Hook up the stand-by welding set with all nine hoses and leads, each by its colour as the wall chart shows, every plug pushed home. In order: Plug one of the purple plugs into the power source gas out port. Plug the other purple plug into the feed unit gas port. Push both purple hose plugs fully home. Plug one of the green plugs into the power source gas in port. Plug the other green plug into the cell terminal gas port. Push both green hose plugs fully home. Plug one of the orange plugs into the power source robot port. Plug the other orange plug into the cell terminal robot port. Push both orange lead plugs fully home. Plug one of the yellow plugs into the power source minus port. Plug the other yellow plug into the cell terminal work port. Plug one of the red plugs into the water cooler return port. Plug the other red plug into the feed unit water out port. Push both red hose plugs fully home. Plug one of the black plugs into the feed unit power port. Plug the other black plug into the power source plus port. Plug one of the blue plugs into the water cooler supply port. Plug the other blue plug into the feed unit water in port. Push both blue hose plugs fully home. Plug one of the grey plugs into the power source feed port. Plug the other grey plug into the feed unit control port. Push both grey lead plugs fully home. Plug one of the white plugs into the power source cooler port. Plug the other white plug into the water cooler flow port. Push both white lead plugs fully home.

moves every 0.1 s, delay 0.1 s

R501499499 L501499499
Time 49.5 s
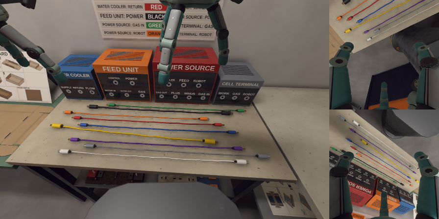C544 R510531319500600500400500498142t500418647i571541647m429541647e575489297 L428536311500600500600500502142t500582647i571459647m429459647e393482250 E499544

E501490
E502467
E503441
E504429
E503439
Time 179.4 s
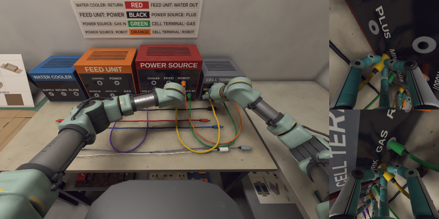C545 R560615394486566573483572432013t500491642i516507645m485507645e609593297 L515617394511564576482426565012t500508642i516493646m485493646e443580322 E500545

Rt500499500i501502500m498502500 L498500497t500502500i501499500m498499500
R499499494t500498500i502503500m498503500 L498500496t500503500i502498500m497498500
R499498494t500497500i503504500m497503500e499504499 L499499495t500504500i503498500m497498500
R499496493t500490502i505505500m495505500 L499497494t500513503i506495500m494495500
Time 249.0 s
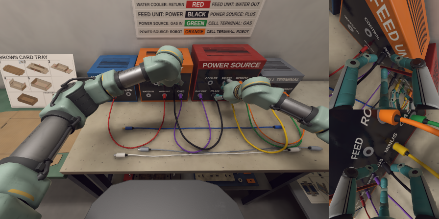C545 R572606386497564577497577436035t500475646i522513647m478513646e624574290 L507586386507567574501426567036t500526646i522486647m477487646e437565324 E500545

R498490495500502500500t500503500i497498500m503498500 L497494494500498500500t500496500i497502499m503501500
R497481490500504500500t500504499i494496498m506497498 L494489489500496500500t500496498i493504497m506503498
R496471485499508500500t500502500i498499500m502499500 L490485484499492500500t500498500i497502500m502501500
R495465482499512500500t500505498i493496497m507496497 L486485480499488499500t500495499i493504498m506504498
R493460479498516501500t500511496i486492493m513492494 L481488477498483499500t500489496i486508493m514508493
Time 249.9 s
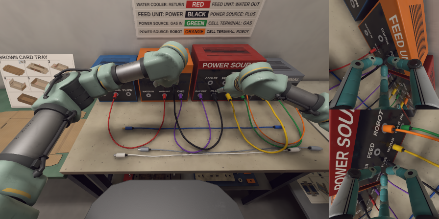C545 R571591377512566574482575437018t500481645i514508644m486508644e621566296 L500581377492569572485428567018t500519645i513492644m486492644e437557325 E500545

R492475476497526501500 L474510472497474499500
R493483476497526501500 L475515472497473499500
R493489476497526501500 L476518472497473499500
R493494476497526501500 L476521472497473499500
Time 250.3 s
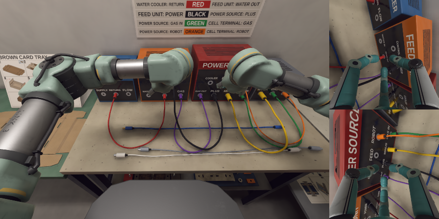C545 R569583370530568567464573442028t500478646i519511647m481511647e615556303 L492584369474571566467429562028t500523647i519489647m481489646e437545324 E500545

R494496476497526501500 L476523472497473499500e510477497
R495497476497526501500 L475523472497473499500e511483498
R495497476497526502500e473448509 L476524472497473499500
R495497476497526502500 L476523473498473499500
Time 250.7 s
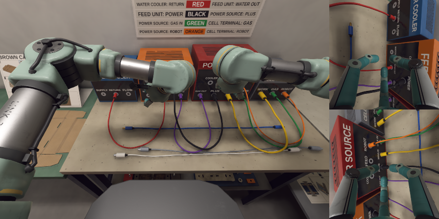C545 R568582362547571553447570452028t500478646i519511647m481511647e606538309 L483592359456573553448432551029t500523647i519489647m481489646e441535323 E500545

R495497476498526502500 L477524473498473499500
R494499476497526501500 L477524473498473499500
R494500477497526501500 L478524475497473499500
R493502480497526501500 L478525477497473499500
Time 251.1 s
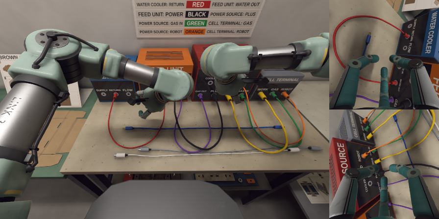C545 R567582355556573539436568465028t500478646i519511647m481511647e599527310 L477599352445574539436433538029t500523647i519489647m481489646e443532323 E500545

R492505483497526502500 L479526481497473499500
R491509487497525502500 L479526486497474499500
R491513491498524502500 L480526490498475499500e496519504
R492515495498522502500 L482524494498478499500
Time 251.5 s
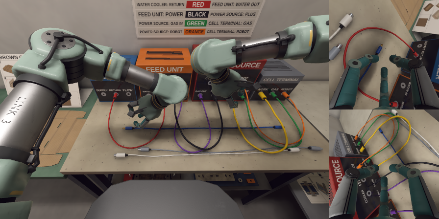C545 R566584349563575520427566482028t500478646i519511647m481511647e590519311 L470607345438575520427434520029t500523647i519489647m481489646e444533323 E500545

R492515498498519501500 L484522497498481499500
R494513499498514501500 L488516499499486499500
R495509499499510501500 L491512499499490499500
L495506499500494500500
